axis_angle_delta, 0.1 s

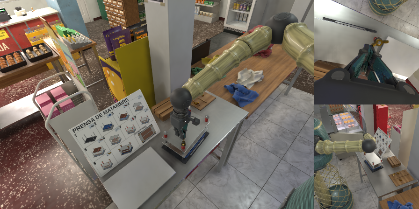R 618 -72 1037, -1 0 -100, -8 100 0, 0. Base. Camera 275 301 1722, 59 -43 -69, -65 -76 -8

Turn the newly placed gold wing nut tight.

position: -4.4 -1.1 0.0; rotation: -0.39 -0.38 0.84 0.3
base: 0.0 0.0 0.0
